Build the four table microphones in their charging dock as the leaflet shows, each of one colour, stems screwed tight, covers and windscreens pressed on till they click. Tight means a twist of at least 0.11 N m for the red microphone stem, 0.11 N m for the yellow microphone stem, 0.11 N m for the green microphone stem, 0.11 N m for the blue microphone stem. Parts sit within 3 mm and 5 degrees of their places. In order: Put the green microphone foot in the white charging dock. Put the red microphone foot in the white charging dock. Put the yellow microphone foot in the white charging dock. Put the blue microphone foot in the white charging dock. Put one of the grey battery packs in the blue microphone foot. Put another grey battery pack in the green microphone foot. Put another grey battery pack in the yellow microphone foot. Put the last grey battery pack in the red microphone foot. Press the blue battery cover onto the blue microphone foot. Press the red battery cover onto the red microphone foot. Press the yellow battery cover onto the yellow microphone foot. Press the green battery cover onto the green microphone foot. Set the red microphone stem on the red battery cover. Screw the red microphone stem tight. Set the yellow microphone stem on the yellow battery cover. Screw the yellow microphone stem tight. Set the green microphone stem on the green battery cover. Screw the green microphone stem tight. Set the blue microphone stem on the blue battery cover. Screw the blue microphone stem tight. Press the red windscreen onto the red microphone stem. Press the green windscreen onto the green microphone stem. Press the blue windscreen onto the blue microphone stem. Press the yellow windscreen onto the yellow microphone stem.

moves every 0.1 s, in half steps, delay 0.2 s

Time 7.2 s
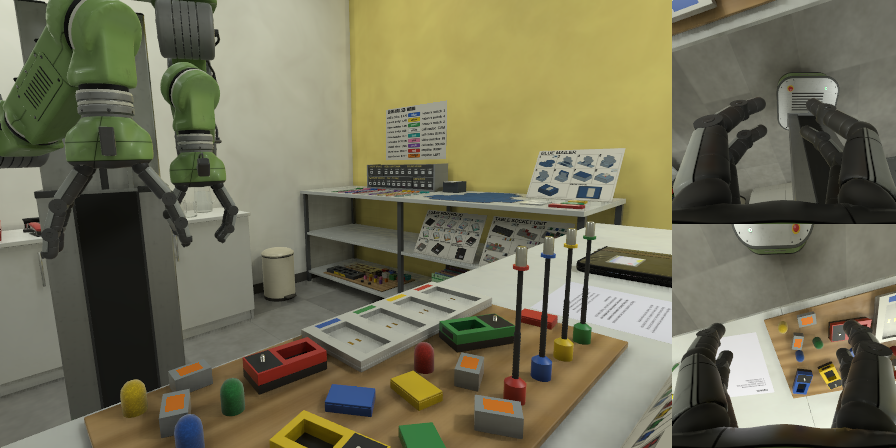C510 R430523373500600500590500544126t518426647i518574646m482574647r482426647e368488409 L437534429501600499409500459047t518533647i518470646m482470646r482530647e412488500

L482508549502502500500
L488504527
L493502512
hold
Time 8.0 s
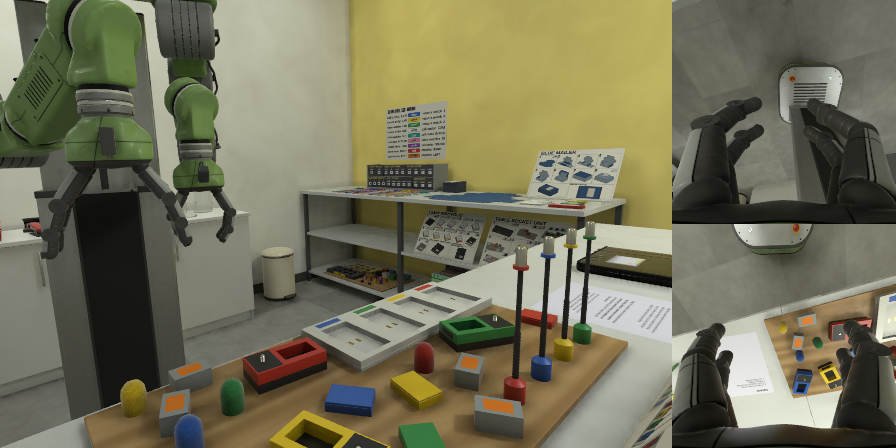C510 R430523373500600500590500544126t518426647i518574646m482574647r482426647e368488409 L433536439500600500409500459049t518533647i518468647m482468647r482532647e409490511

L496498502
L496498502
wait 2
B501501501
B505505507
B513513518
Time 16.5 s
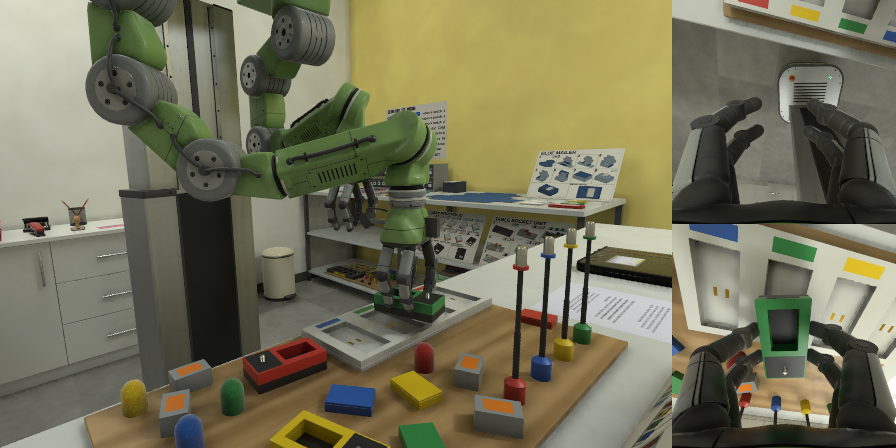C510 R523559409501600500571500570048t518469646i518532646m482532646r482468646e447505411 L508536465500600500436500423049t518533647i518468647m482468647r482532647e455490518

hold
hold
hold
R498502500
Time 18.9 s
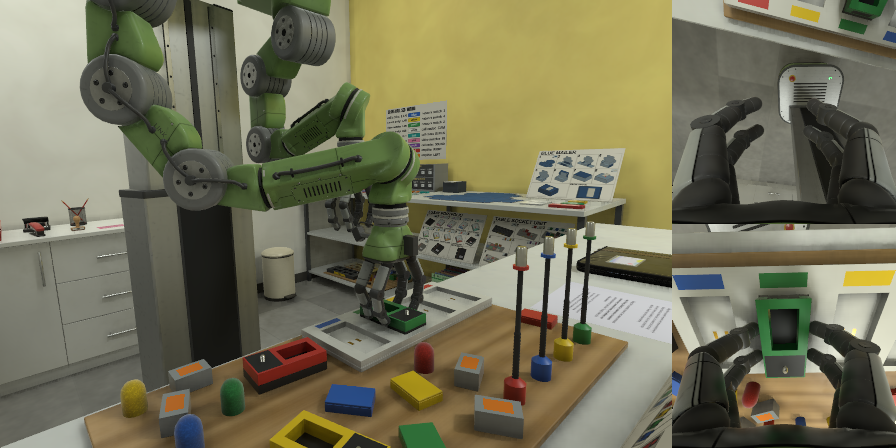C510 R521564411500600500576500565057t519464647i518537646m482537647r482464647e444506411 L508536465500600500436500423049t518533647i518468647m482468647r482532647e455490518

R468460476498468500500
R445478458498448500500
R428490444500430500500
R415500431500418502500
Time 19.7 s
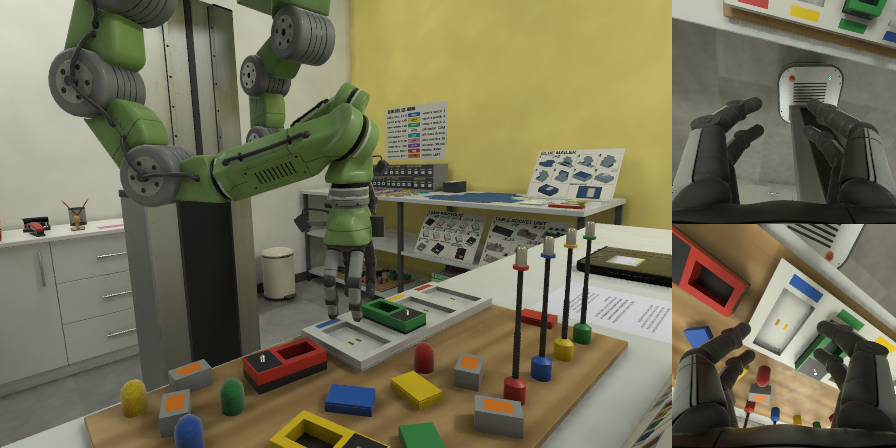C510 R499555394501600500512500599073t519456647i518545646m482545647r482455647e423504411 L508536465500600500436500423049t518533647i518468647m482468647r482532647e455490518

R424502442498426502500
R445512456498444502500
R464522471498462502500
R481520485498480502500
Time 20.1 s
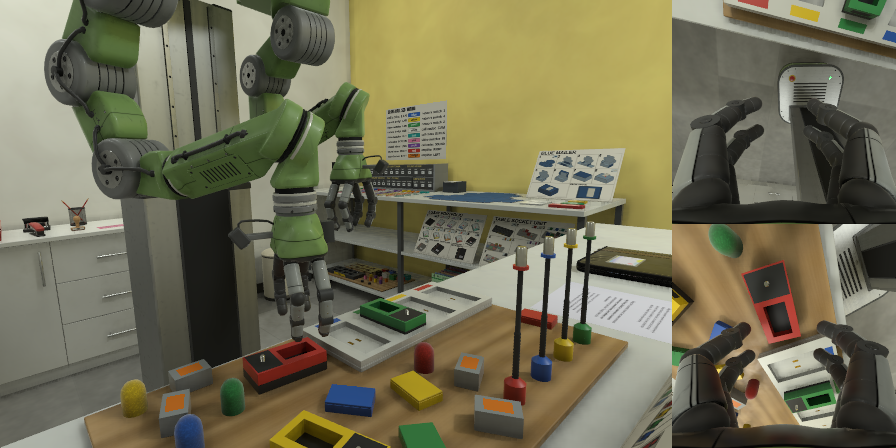C510 R481556380501600501452500588073t519456647i518545646m482545647r482455647e414501416 L508536465500600500436500423049t518533647i518468647m482468647r482532647e455490518

hold
hold
hold
hold
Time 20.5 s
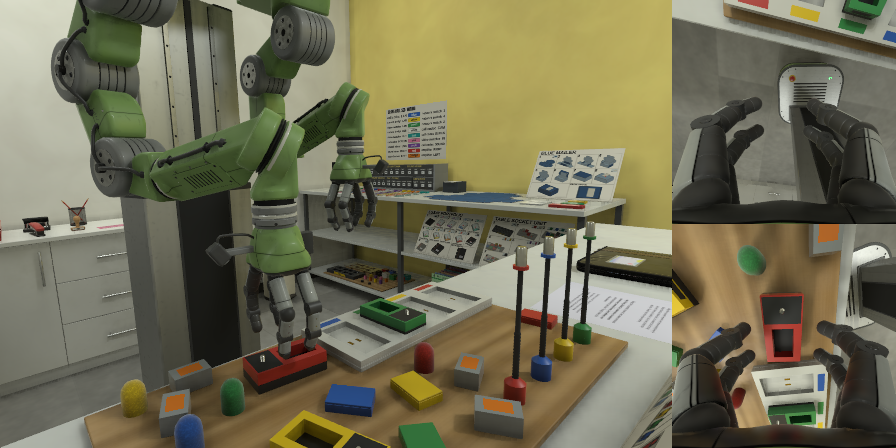C510 R479559378500600500445500583073t519456647i518545646m482545647r482455647e413501417 L508536465500600500436500423049t518533647i518468647m482468647r482532647e455490518

hold
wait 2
R502522500t500505500i500495500m500495500r500505500
R504544498
R502544498t500505500i500495500m500495500r500505500
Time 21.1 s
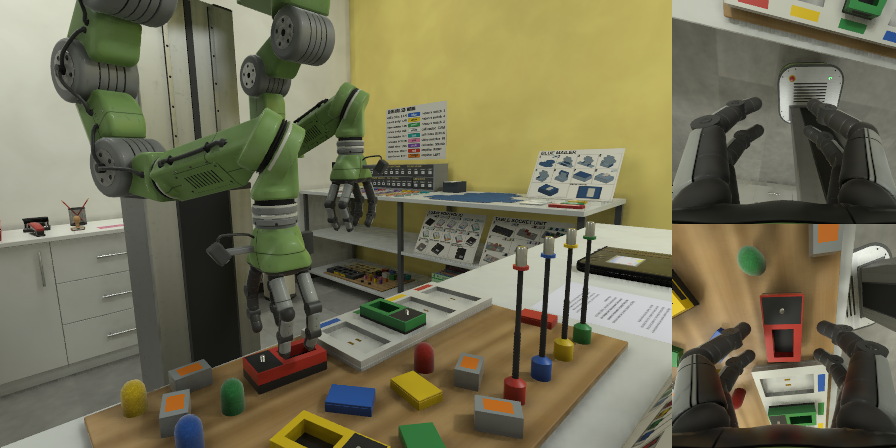C510 R479562378500600500445500583069t519458647i518543646m482543647r482457647e413502417 L508536465500600500436500423049t518533647i518468647m482468647r482532647e455490518

R500530500t500505500i500495500m500495500r500505500
R500516502t500505500i500495500m500495500r500505500
R500506500t500505500i500495500m500495500r500505500
Rt500505500i500495500m500495500r500505500
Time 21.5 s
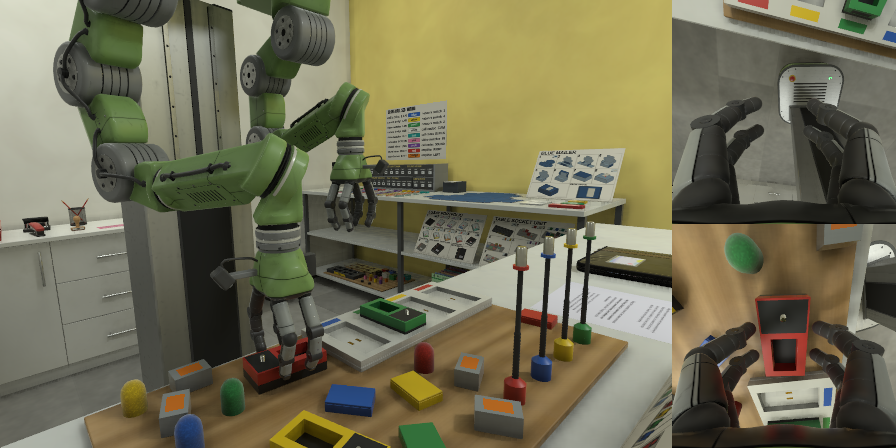C510 R480567378500600500445500583059t519463647i518538646m482538647r482462647e413504417 L508536465500600500436500423049t518533647i518468647m482468647r482532647e455490518

R498500500t500505500i500495500m500495500r500505500
Rt500505500i500495500m500495500r500505500
R500502500t499500500i500501500m500500499r500505500
Rt500508498i500489498m500489498r500511498
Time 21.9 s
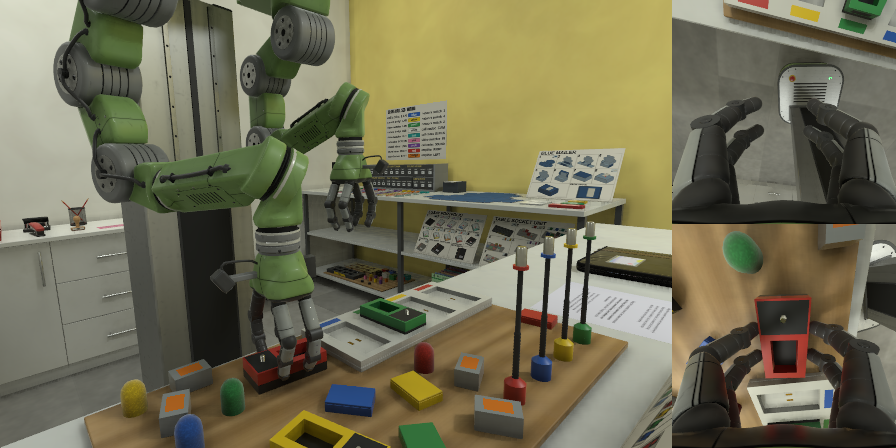C510 R480568378500600500445500583050t518468647i518534646m482534646r482468647e413504417 L508536465500600500436500423049t518533647i518468647m482468647r482532647e455490518

Rt500516496i500477494m500477494r500522494
Rt500523493i500468490m500467490r500530490
Rr500530490
R502494502500498500500m500469490
R513470511500490500500
R530442524500482498500
R549430540500470498500
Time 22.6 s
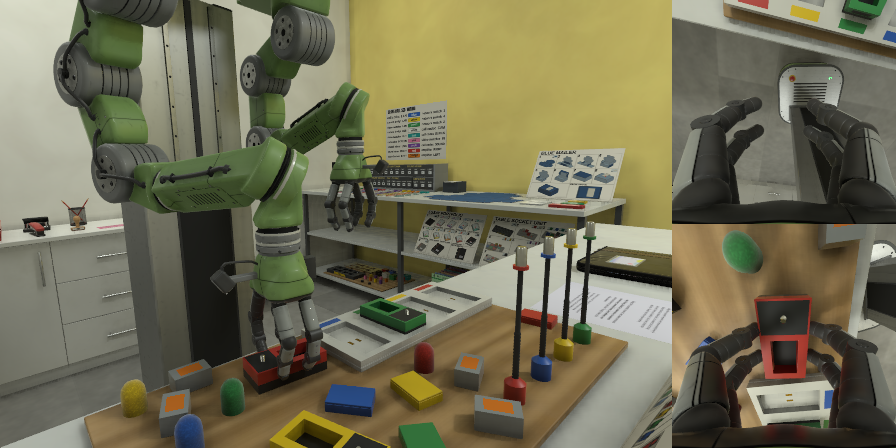C510 R480567378500600500444500583048t518468646i518532646m482532646r482468646e414503417 L508536465500600500436500423049t518533647i518468647m482468647r482532647e455490518

R564438553500458500500
R577462564500450502500
R585484571502446500500
R589496573502444500500
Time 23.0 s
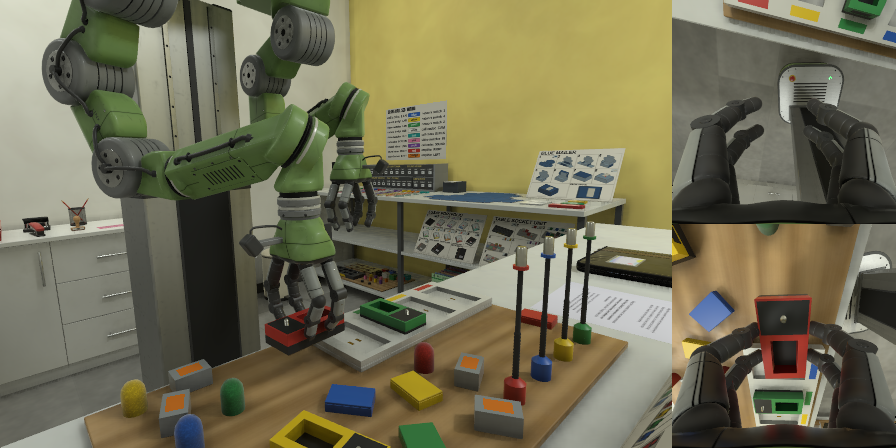C510 R493554389500600499423500563048t518468646i518532646m482532646r482468646e420501412 L508536465500600500436500423049t518533647i518468647m482468647r482532647e455490518

R591498573502442500500
R589498575500442498500
R587498573502444498500
R589496573502442498500
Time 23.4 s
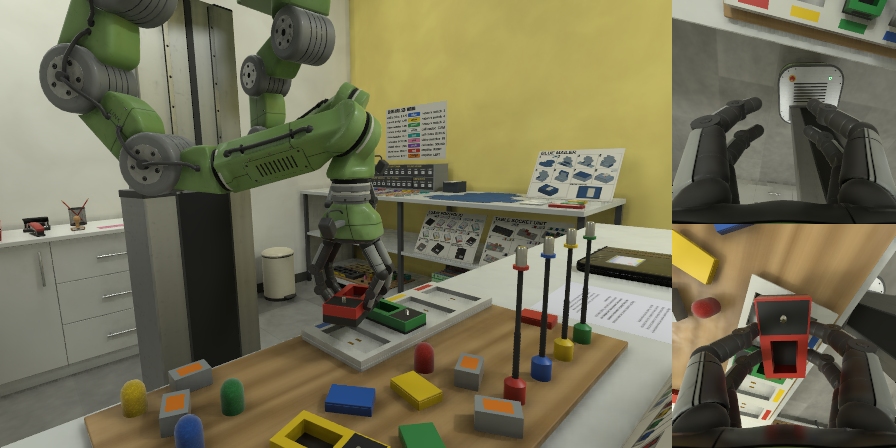C510 R509554402499600500405499532048t518468646i518532646m482532646r482468646e436500410 L508536465500600500436500423049t518533647i518468647m482468647r482532647e455490518

R591496573502442498500
R589496575500442498500
R589496573500444498500
R589496573502444496500
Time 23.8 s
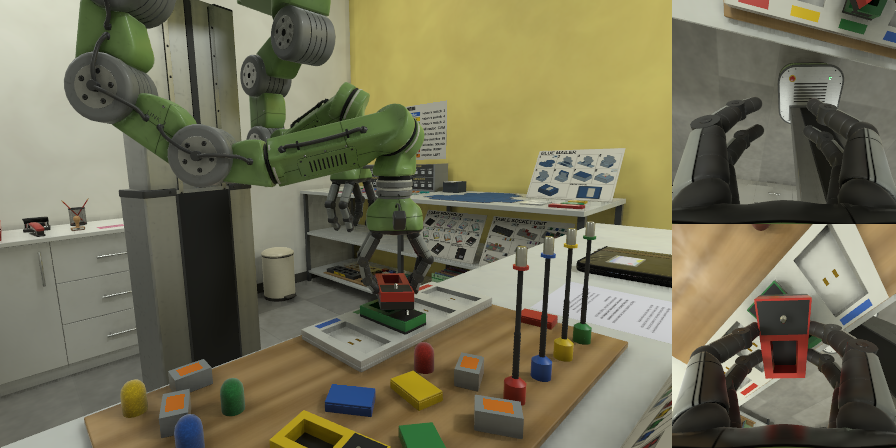C510 R527554417498600500400498492048t518468646i518532646m482532646r482468646e454496414 L508536465500600500436500423049t518533647i518468647m482468647r482532647e455490518

R587498571502444496500
R577512564502448496500
R566524555500456496500
R547530540500468498500
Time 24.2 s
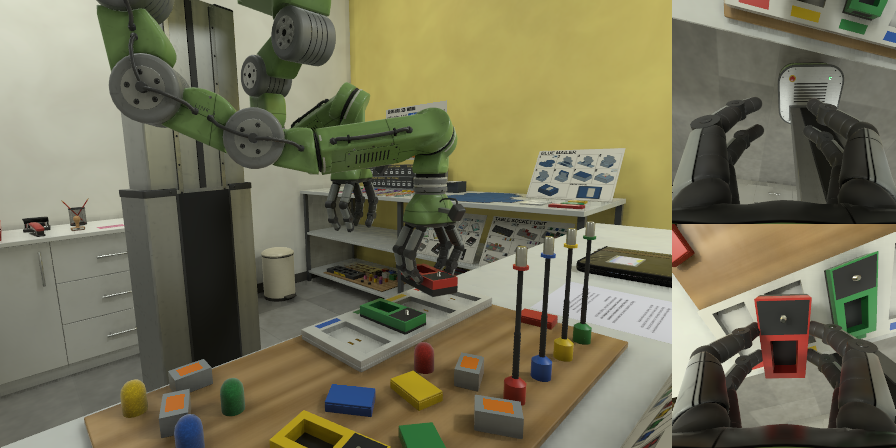C510 R546555431498600500411498454048t518468646i518532646m482532646r482468646e472488420 L508536465500600500436500423049t518533647i518468647m482468647r482532647e455490518

R532524526502480496500
R515514511502490496500
hold
hold
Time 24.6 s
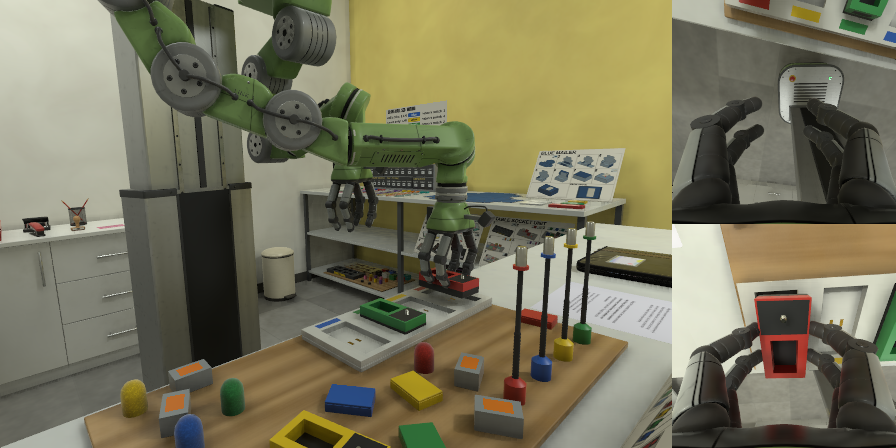C510 R555561439499600500423499436048t518468646i518532646m482532646r482468646e481484424 L508536465500600500436500423049t518533647i518468647m482468647r482532647e455490518

R498498498
hold
R500502498
R500504498
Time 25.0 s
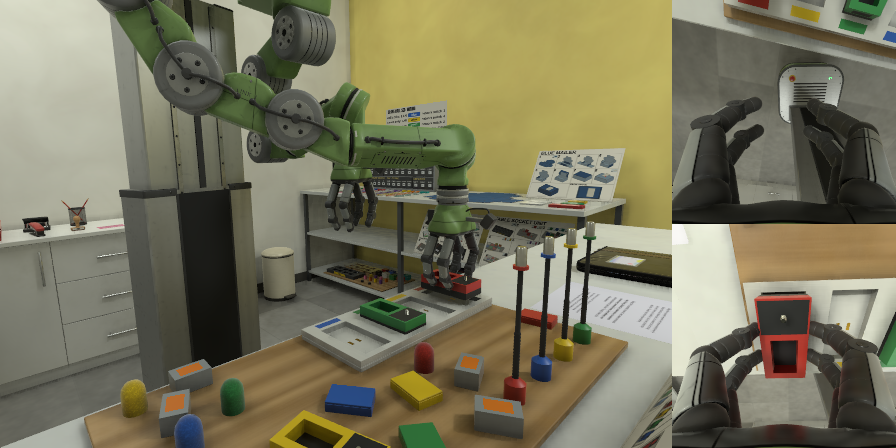C510 R555561439500600500423500436048t518468646i518532646m482532646r482468646e481484424 L508536465500600500436500423049t518533647i518468647m482468647r482532647e455490518

R498504498
R498504498
R498504500
R498504500
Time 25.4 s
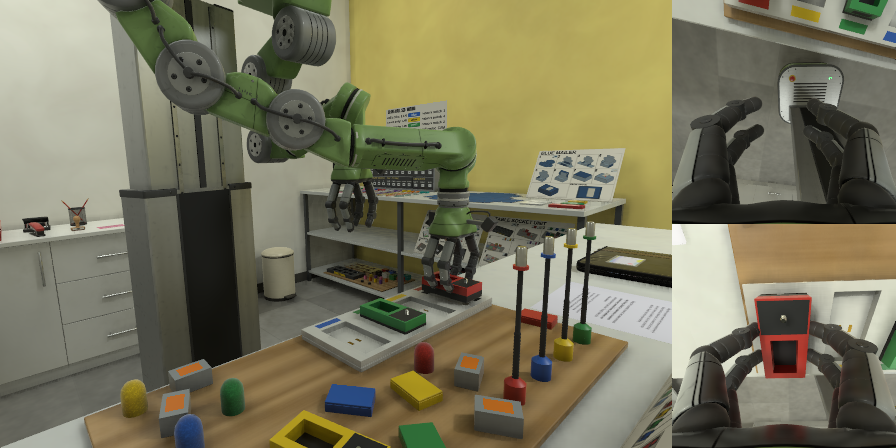C510 R556562439500600500423500436048t518468646i518532646m482532646r482468646e482484424 L508536465500600500436500423049t518533647i518468647m482468647r482532647e455490518

R498508500
R496510500
R496512498
R498510500
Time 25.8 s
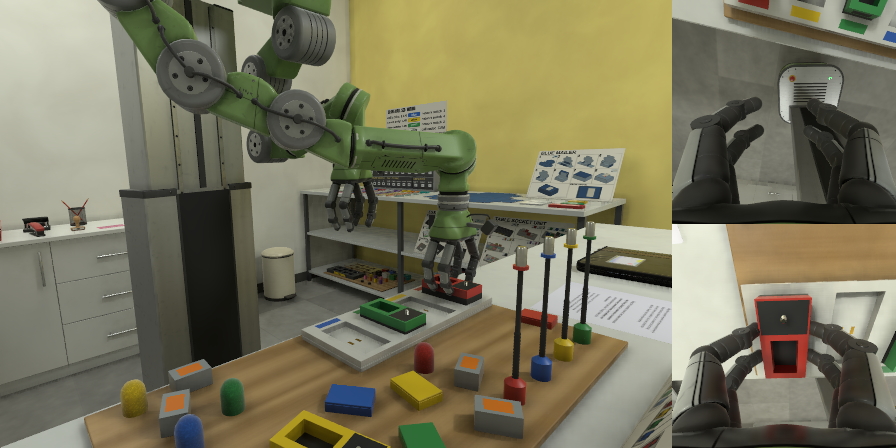C510 R555564439500600500423500436048t518469646i518532646m482532646r482469646e482484424 L508536465500600500436500423049t518533647i518468647m482468647r482532647e455490518

R500502500
hold
hold
hold
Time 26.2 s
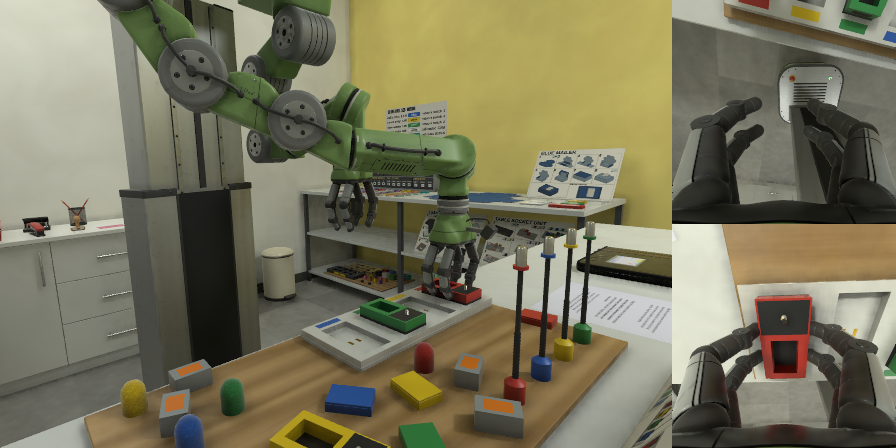C510 R555566439500600500423500436048t518469646i518533646m482533646r482469646e482484424 L508536465500600500436500423049t518533647i518468647m482468647r482532647e455490518

Rt500516496i499476494m499476494r499522494
Rt500505499i500492499m500492499r500508499
Rt500499500i500501500m500501500r500499500
R498498500t500499500i500501500m500501500r500499500
R498496500t500498500i500501500m500501500r500498500
R498492500t500498500i500501500m500501500r500498500
R498478500t500494500i500505500m500505500r500494500
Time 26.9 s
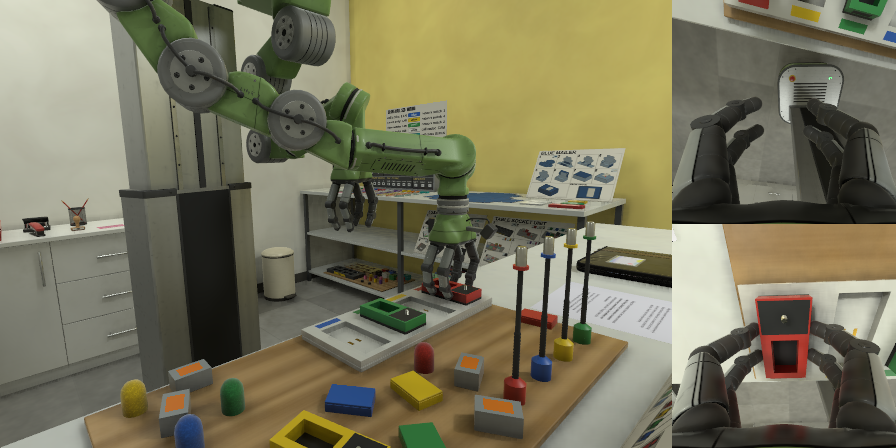C510 R555565439500600500423500436052t518467646i518535646m482535647r482467647e482484424 L508536465500600500436500423049t518533647i518468647m482468647r482532647e455490518

R496466496t500489500i500512500m500512500r500489500
R487464481500498500500m500510500
R477468462500496500500i500506500m500506500
R463480437500494502500i500501500m500501500
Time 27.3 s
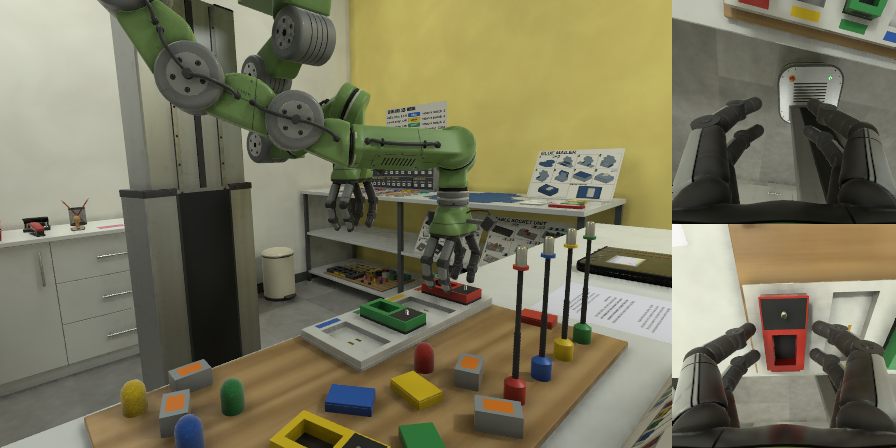C510 R555560438500600500424500436071t518457646i518544647m482544647r482458647e480485423 L508536465500600500436500423049t518533647i518468647m482468647r482532647e455490518

R452492418500494502500
R443500401500494502500
R438502393500492500500
R436502387498490500500
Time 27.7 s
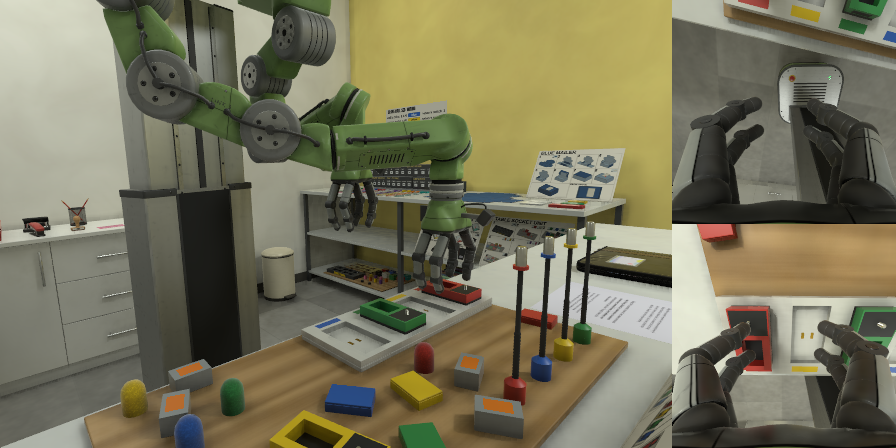C510 R546557422500600501426501433074t518455646i518546647m482545647r482456647e469490415 L508536465500600500436500423049t518533647i518468647m482468647r482532647e455490518

R434502387498490502500
R434500387498492502500
R436500387498492502500e450502470
R436500387500492502500
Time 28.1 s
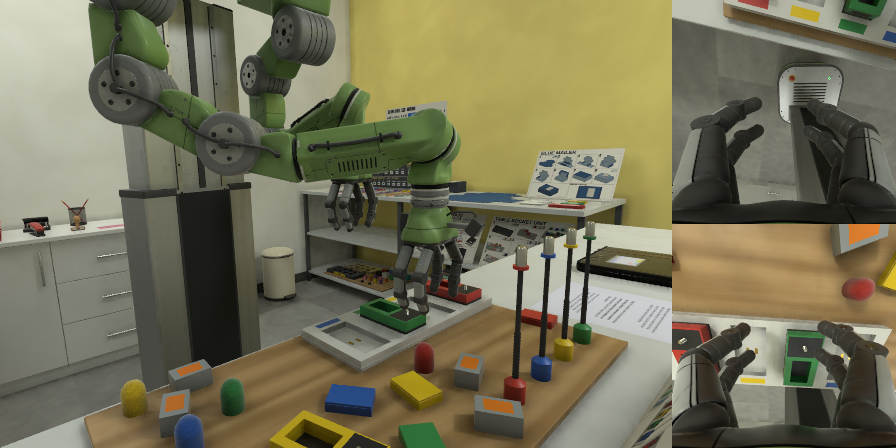C510 R532557397501600500431501427074t518455646i518546647m482545647r482456647e456494408 L508536465500600500436500423049t518533647i518468647m482468647r482532647e455490518

R436502387500492502500
R434502387498492502500
R436500387498492502500
R436500387498492502500
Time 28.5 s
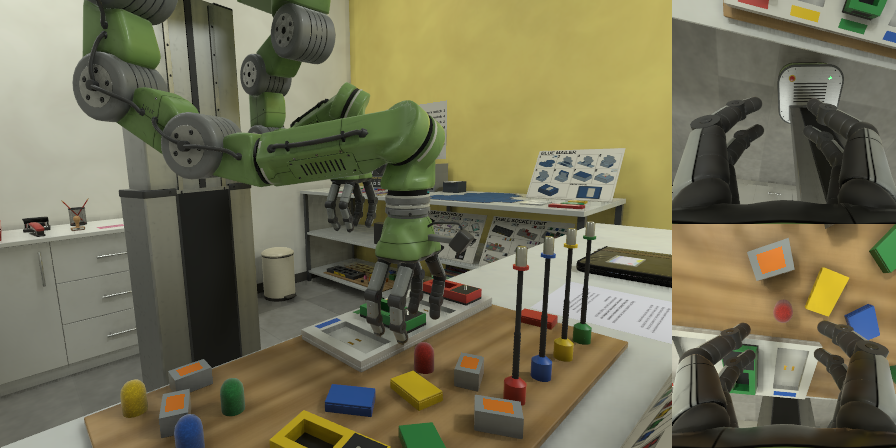C510 R520557377500600501435501424074t518455646i518546647m482545647r482456647e447494402 L508536465500600500436500423049t518533647i518468647m482468647r482532647e455489518

R436500389498492502500
R436500389498490502500
R436502391498490502500
R443500399498492500500
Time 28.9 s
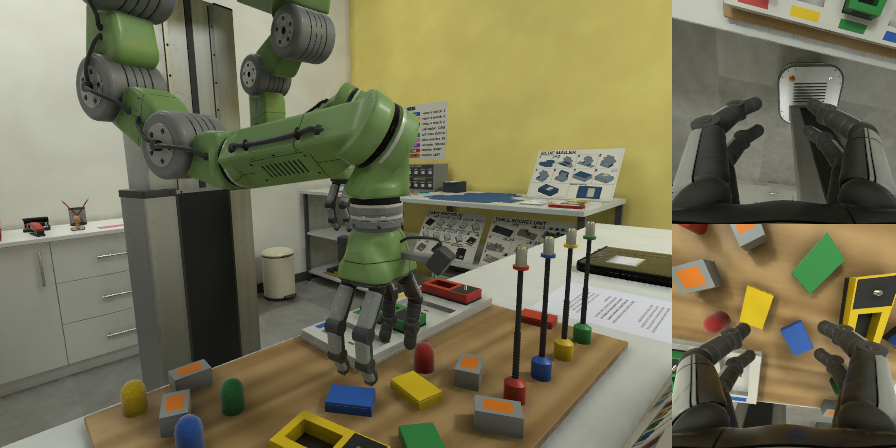C510 R507557354500600501440501420074t518455646i518546647m482545647r482456647e444494397 L508536465500600500436500423049t518533647i518468647m482468647r482532647e455489518

R452500414498494500500
R465504437
R475508458498498502500
R488506479
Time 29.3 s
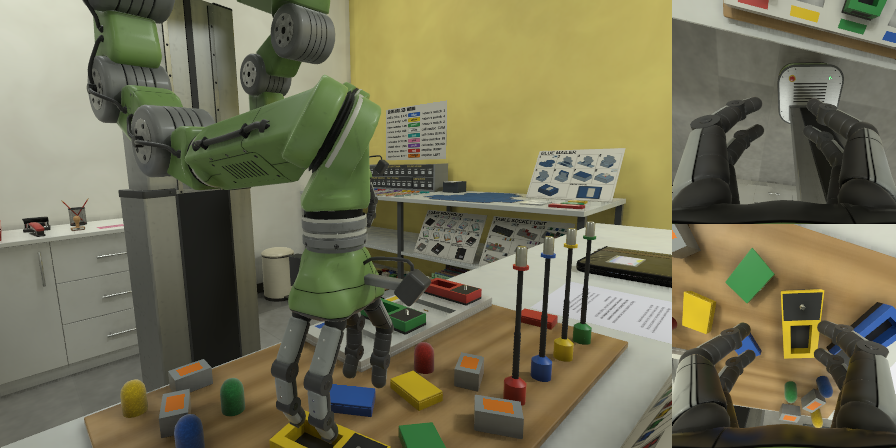C510 R497558336500600501443501418074t518455646i518546647m482545647r482456647e443493391 L508536465500600500436500423049t518533647i518468647m482468647r482532647e455489518

R494502494
hold
hold
hold
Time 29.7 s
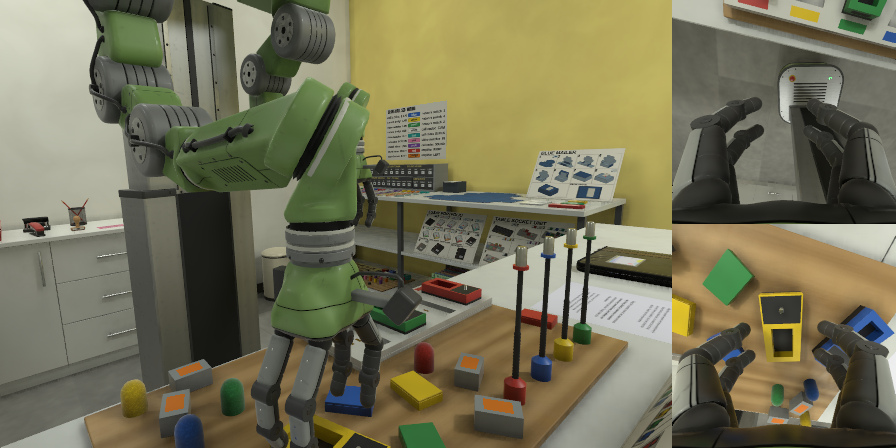C510 R495559334500600500444500417074t518455646i518546647m482545647r482456647e443493390 L508536465500600500436500423049t518533647i518468647m482468647r482532647e455489518

hold
R502520502t500505500i500495500m500495500r500505500
R502542504
R500544504t500505500i500495500r500505500
R500528502t500505500i500495500m500495500r500505500
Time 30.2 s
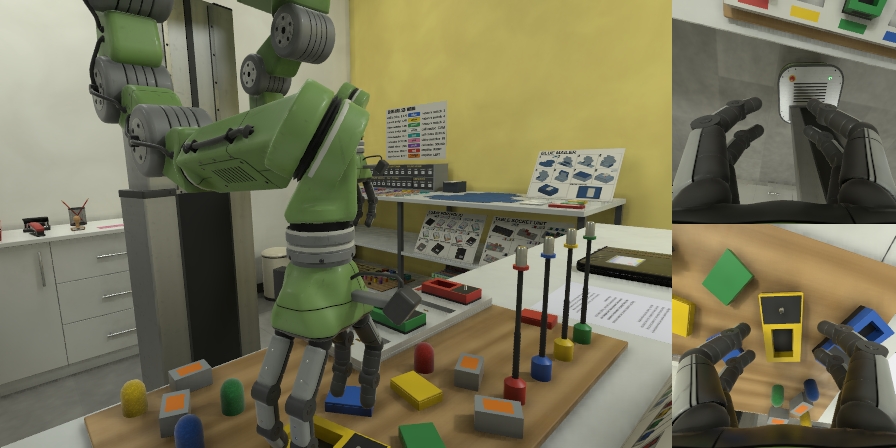C510 R496562334499600500444500417070t518457646i518544647m482543647r482457647e443494389 L508536465500600500436500423049t518533647i518468647m482468647r482532647e455489518

R500512500t500505500i500495500m500495500r500505500
R498506502t500505500i500495500m500495500r500505500
Rt500505500i500495500m500495500r500505500
Rt500505500i500495500m500495500r500505500
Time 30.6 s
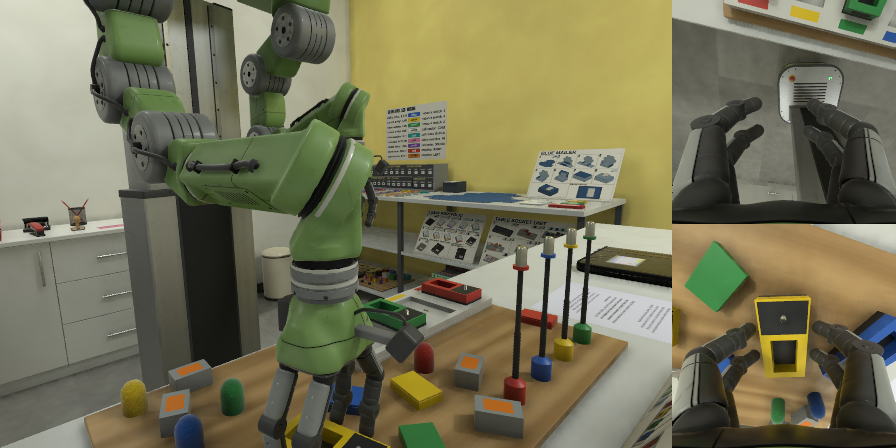C510 R496567334500600500444500417057t518464646i518537647m482537647r482464647e444495389 L508536465500600500436500423049t518533647i518468647m482468647r482532647e455489518

R500500500500498500500t500505500i500495500m500495500r500505500
Rt500499500i500495500m500499500r500501500
Rt500507499i500489498m500489498r500511498
Rt500515496i500478494m500477494r500522494
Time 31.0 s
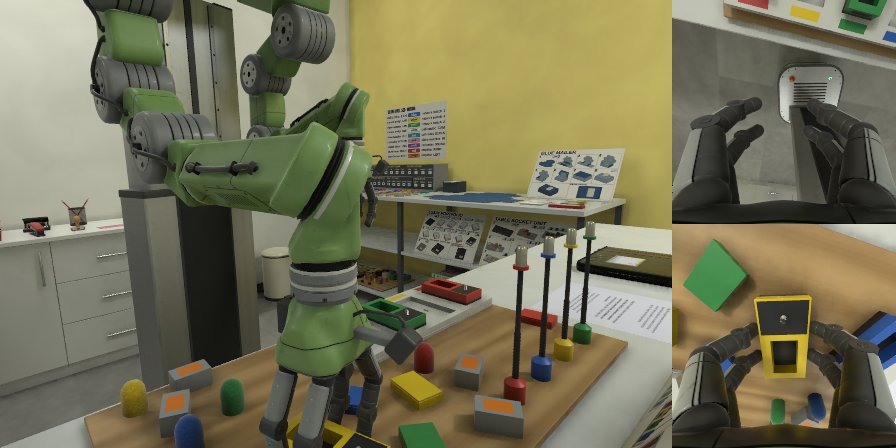C510 R496568334499600500444500417051t518467647i518534647m482534647r482467647e444495389 L508536465500600500436500423049t518533647i518468647m482468647r482532647e455489518

Rt500523493i500469489m500469489r500532489
Ri500470490m500470490
R500494504
R507468519500502500500
R515440537500504500500
R528428560500506498500
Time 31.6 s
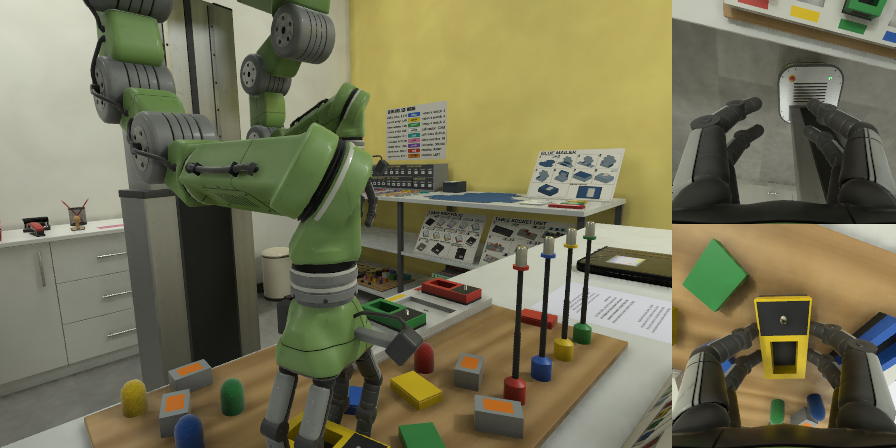C510 R496566335499600500444500417048t518468646i518532646m482532646r482468646e443495390 L508536464500600500436500423049t518533647i518468647m482468647r482532647e455489518

R536438581500506500500
R543460596500508500500
R548482604500510500500
R550496610502510500500
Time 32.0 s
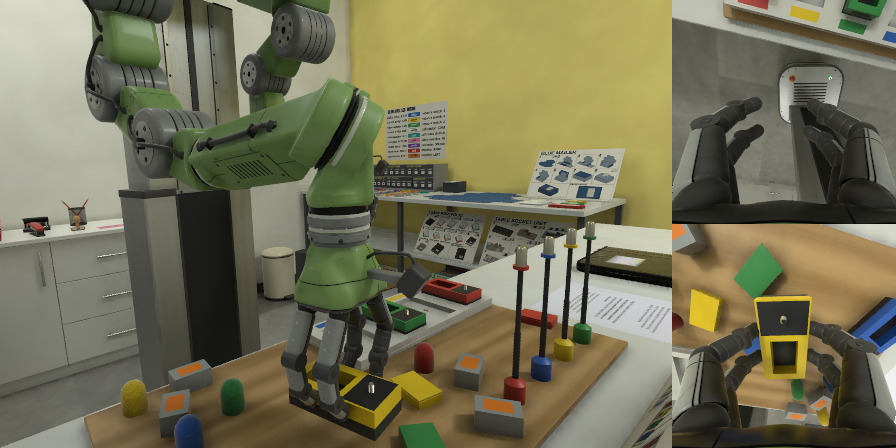C510 R503554350500600499440499420048t518468646i518532646m482532646r482468646e442493397 L508536465500600500436500423049t518533647i518468647m482468647r482532647e455489518

R550498610502510500500
R550496610502508500500
R548496610502508498500
R548498610502510498500
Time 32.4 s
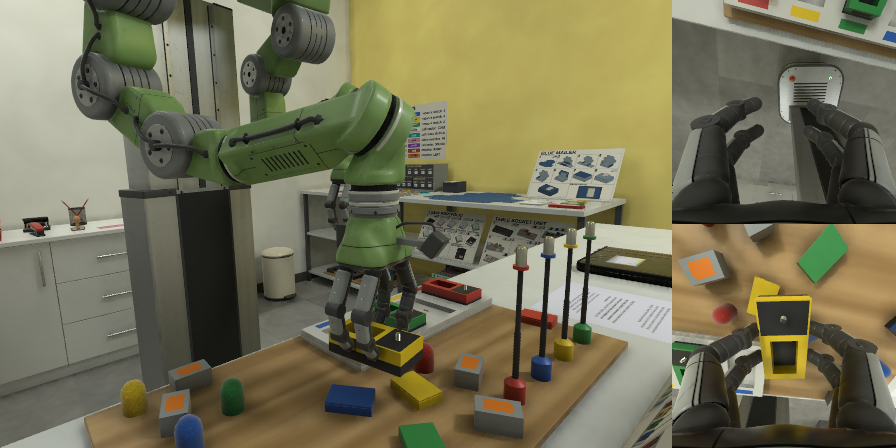C510 R514554372499600499435499424048t518468646i518532646m482532646r482468646e444494403 L508536465500600500436500423049t518533647i518468647m482468647r482532647e455489518

R548498610502510498500
R550496608502510500500
R548496608502510500500
R548496610502508498500
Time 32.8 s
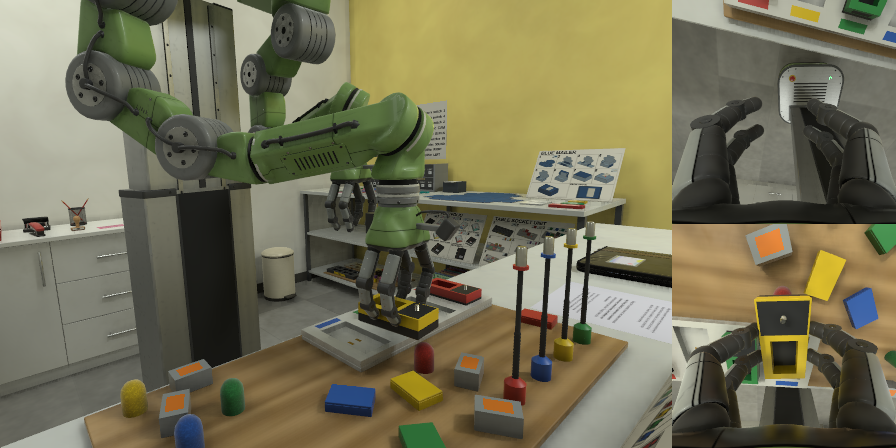C510 R524554394499600500430499429048t518468646i518532646m482532646r482468646e449495407 L508536465500600500436500423049t518533647i518468647m482468647r482532647e455489518

R548500608500508498500
R543512596500508498500
R536526581502508498500
R526530560
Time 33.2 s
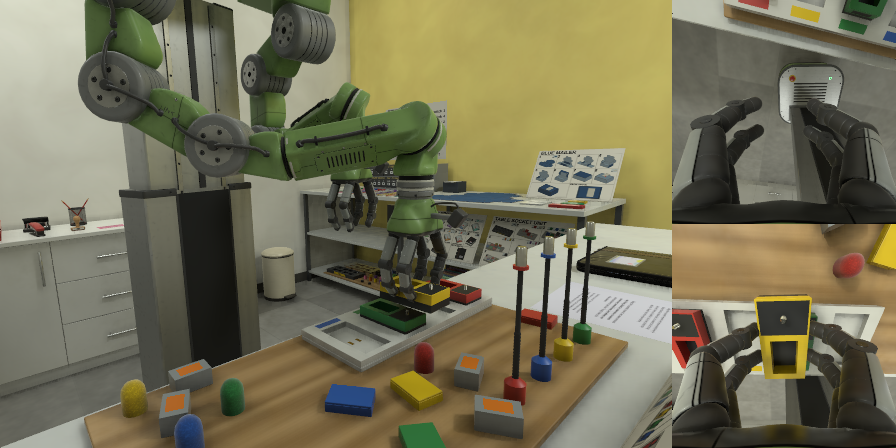C510 R533555413499600499426499433048t518468646i518532646m482532646r482468646e458494413 L508536465500600500436500423049t518533647i518468647m482468647r482532647e455489518

R517526541502504498500
R508514521
hold
hold
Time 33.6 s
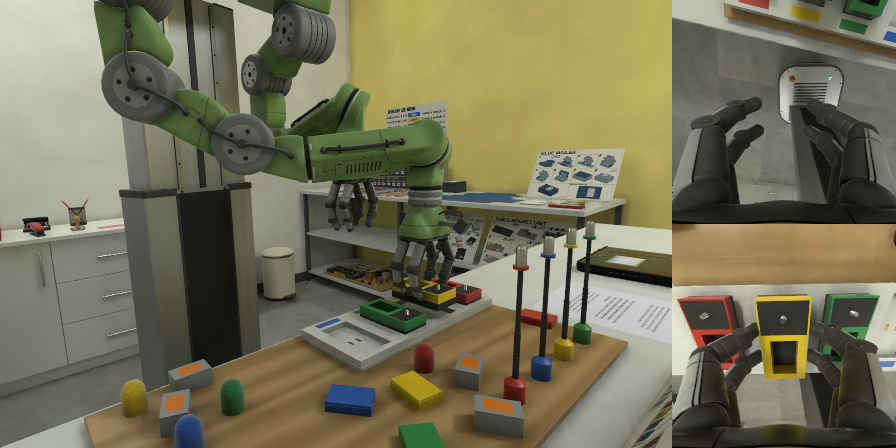C510 R538561425499600500424499435048t518468646i518532646m482532646r482468646e463494416 L508536465500600500436500423049t518533647i518468647m482468647r482532647e455489518

R496498498
hold
hold
hold
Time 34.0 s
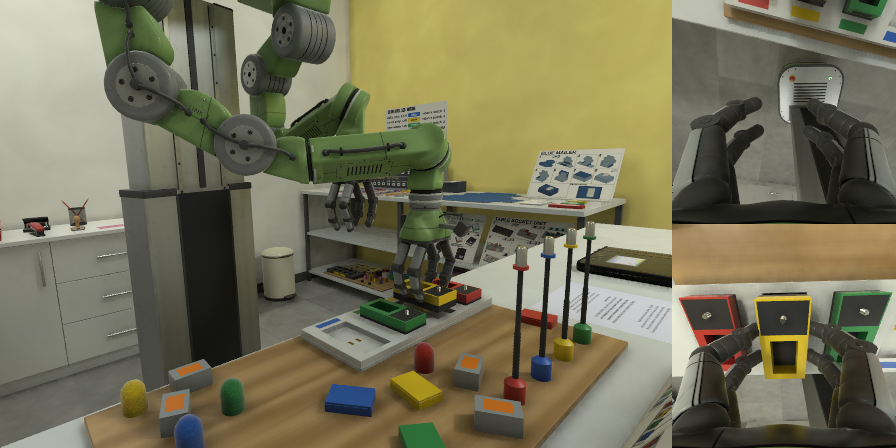C510 R539561425499600500424500435048t518468646i518532646m482532646r482468646e463494416 L508536465500600500436500423049t518533647i518468647m482468647r482532647e455489518

hold
R496498500
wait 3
R498498498
R498502498
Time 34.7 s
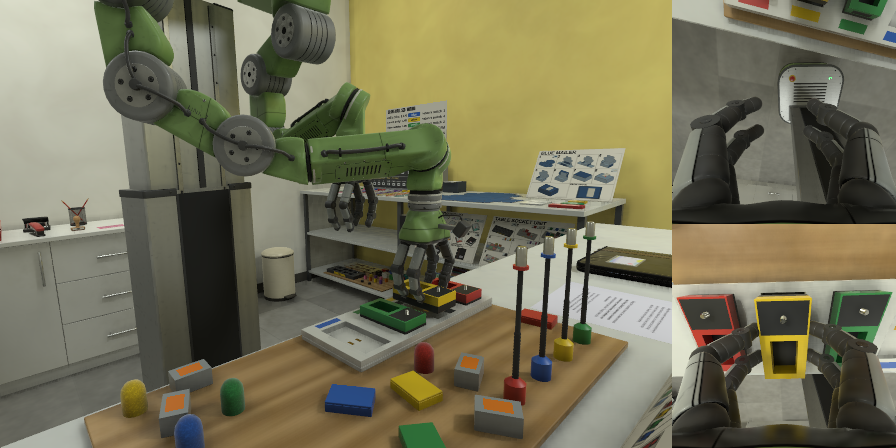C510 R539561425499600500424500435048t518468646i518532646m482532646r482468646e462494416 L508536465500600500436500423049t518533647i518468647m482468647r482532647e455489518

R498504498
R498504500
R498504500
R498506500
R498508500
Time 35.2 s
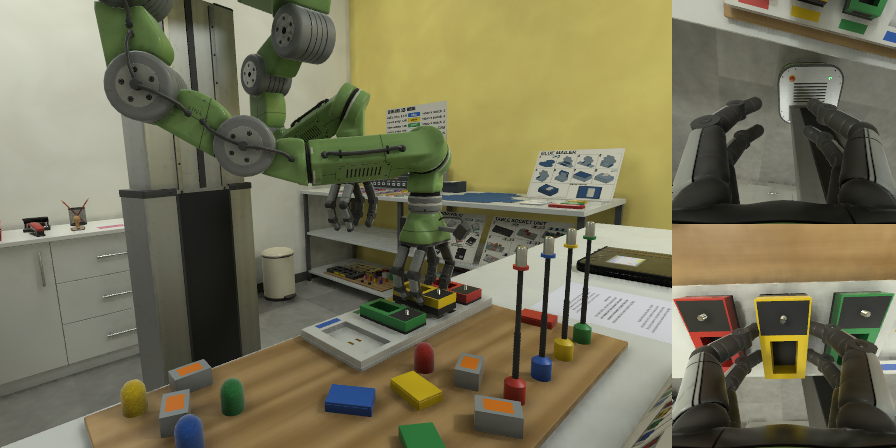C510 R539563425499600500424500436048t518468646i518532646m482532646r482468646e462495416 L508536465500600500436500423049t518533647i518468647m482468647r482532647e455489518

R498510500
R498510500
R498506500
R498502500
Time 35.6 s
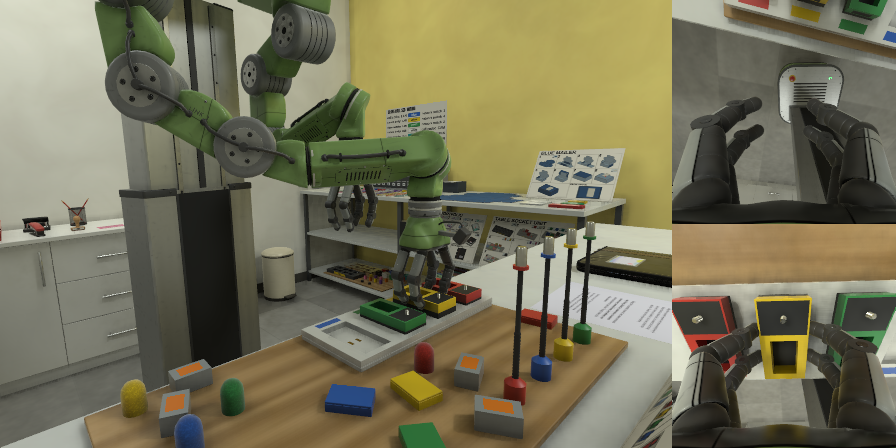C510 R538565425499600500424500435048t518468646i518532646m482532646r482468646e463495416 L508536465500600500436500423049t518533647i518468647m482468647r482532647e455489518

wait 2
Rt500511498i500484497m500485497r500516497
R498498500t500501500i500499500m500499500r500501500
Rt500499500i500501500m500501500r500499500
R498496500t500499500i500501500m500501500r500499500
Rt500498500i500501500m500501500r500498500
R498492500t500498500i500502500m500502500r500498500
